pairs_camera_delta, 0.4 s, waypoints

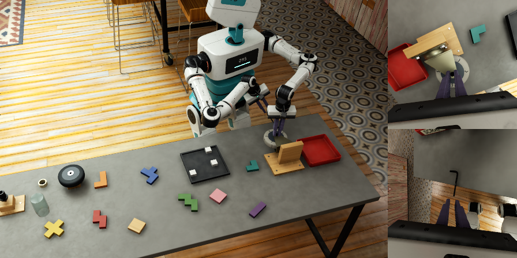R 399 -109 2154, 48 52 71, -83 52 18, 16. L 413 21 1939, 0 72 69, -100 0 -1, 12. Base. Camera 2342, 0 -71 -70

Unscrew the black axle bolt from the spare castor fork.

R: position x=+0 y=-1 z=+0 | L: position x=+0 y=-2 z=+1 rotation rx=+0.4 ry=-39.1 rz=-38.5 grip=-4 | base forward=+0 left=+0 turn_left=+0.0
